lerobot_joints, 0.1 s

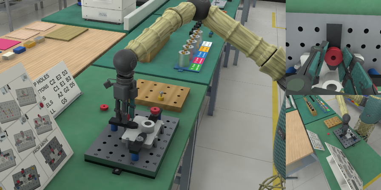R joints 123 29 57 93 -61 -75 -92, 789 -99 115, -1 -1 -100, -59 -81 1, 33. Torso joints 584. Base. Camera 780 1008 815, -5 -88 -48, -100 4 3
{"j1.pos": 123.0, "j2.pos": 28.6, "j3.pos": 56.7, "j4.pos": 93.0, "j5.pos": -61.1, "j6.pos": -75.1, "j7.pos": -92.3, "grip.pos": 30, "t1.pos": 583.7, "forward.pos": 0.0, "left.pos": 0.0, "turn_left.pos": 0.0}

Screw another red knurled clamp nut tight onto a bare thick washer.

{"j1.pos": 125.5, "j2.pos": 27.0, "j3.pos": 52.6, "j4.pos": 92.8, "j5.pos": -57.7, "j6.pos": -72.4, "j7.pos": -67.1, "grip.pos": 26, "t1.pos": 582.6, "forward.pos": 0.1, "left.pos": 0.0, "turn_left.pos": 0.0}
